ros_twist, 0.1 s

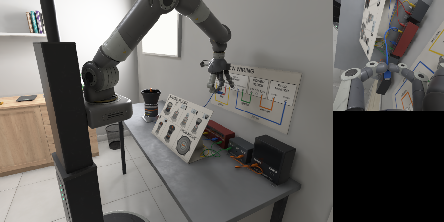R 596 -199 346, 5 1 -100, 99 12 5, 0, tips 0 -15 158, 30 126 156, 0 8 160, -30 127 155. Base. Camera -235 -783 579, 61 72 -33, 77 -64 1

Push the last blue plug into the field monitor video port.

twist: {linear: {x: -0.065, y: -0.231, z: -0.059}, angular: {x: 0.04, y: -0.01, z: 0.33}}
gripper: {position: 0.000}
thumb: {thumb_x: 0.000, thumb_y: 0.000, thumb_z: 0.000}
index: {index_x: 0.000, index_y: 0.000, index_z: 0.000}
middle: {middle_x: 0.000, middle_y: 0.000, middle_z: 0.000}
ring: {ring_x: 0.000, ring_y: 0.000, ring_z: 0.000}
cmd_vel: {linear: {x: 0.000, y: 0.000}, angular: {z: 0.00}}
